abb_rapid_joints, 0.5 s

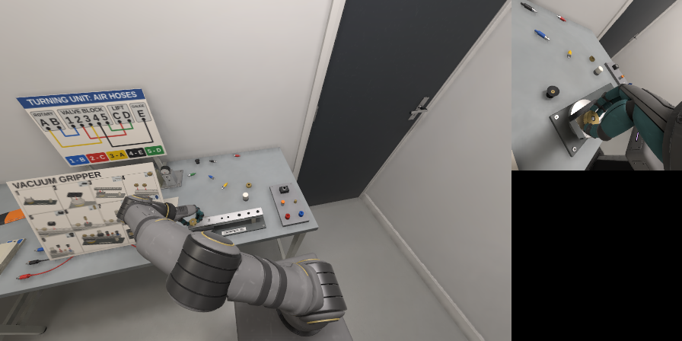R joints -83 45 -38 81 -5 82 123, 363 307 935, 1 0 -100, 31 -95 0, 21, tips 11 21 104, 18 55 105, 4 55 105. Torso joints 545. Base. Camera 19 144 1518, 68 -15 -72, -21 -98 0
MoveAbsJ [-82.9,44.9,-37.9,80.8,-5.4,81.8,123.3], vmax, fine, tool0;
g_MoveTo 21.3;
Set_thumb [10.8,21.2,103.8];
Set_index [17.8,54.8,104.8];
Set_middle [3.6,55.3,105.2];
Set_torso [544.6];
Set_base [0.0,0.0,0.0];

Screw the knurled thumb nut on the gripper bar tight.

MoveAbsJ [-82.8,45.4,-37.7,80.2,-4.7,82.5,123.9], vmax, fine, tool0;
g_MoveTo 6.1;
Set_thumb [13.5,25.7,102.7];
Set_index [17.7,52.7,103.8];
Set_middle [3.6,53.1,104.1];
